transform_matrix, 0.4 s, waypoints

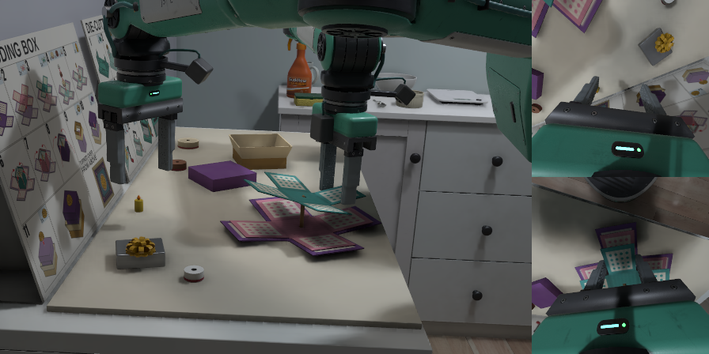R 396 149 905, 1 0 -100, -51 86 -1, 54. L 664 243 945, 0 0 -100, 50 87 0, 77. Camera 398 1105 1213, 10 -95 -30, -99 -12 4
right matrix: -0.857 -0.515 0.010 0.396 -0.515 0.857 0.000 0.149 -0.008 -0.005 -1.000 0.905; gripper: 0.054
left matrix: -0.867 0.498 0.002 0.664 0.498 0.867 -0.002 0.243 -0.003 0.000 -1.000 0.945; gripper: 0.077

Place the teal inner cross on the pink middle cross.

right matrix: -0.857 -0.515 0.010 0.397 -0.515 0.857 0.000 0.148 -0.009 -0.005 -1.000 0.873; gripper: 0.053
left matrix: -0.867 0.498 0.002 0.664 0.498 0.867 0.000 0.243 -0.002 0.001 -1.000 0.945
